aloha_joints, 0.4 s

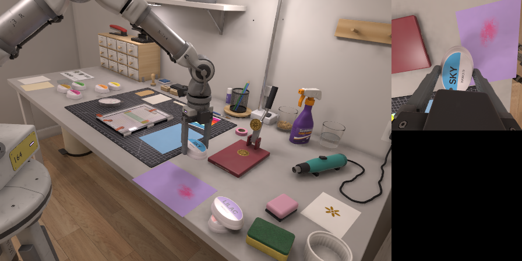R joints -30 46 -19 86 17 51 67, 550 173 87, 0 0 -100, -87 -49 0, 64. Torso joints 274. Camera 499 -523 504, 6 89 -46, 100 -3 7
[-0.532, 0.795, -0.327, 1.505, 0.299, 0.888, 1.166, 0.80, 0.274]

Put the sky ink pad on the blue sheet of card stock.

[-0.708, 0.817, -0.321, 1.473, 0.299, 0.897, 1.353, 0.70, 0.274]
